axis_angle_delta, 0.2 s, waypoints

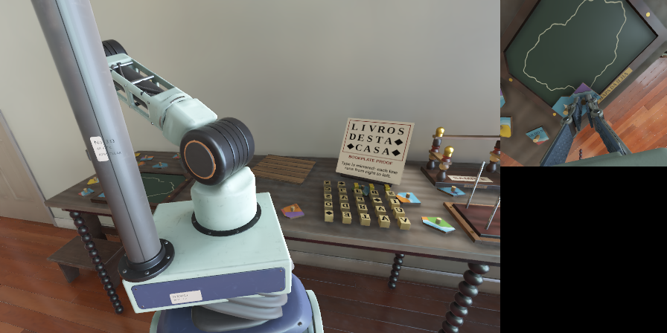R 476 457 63, 1 1 -100, -79 -61 -1, 11. Base. Camera -397 -31 488, 91 -6 -42, -9 -99 -7

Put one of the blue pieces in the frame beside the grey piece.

position: 0.0 0.0 -0.2; rotation: -0.87 0.11 -0.48 0.1; gripper: 0.7
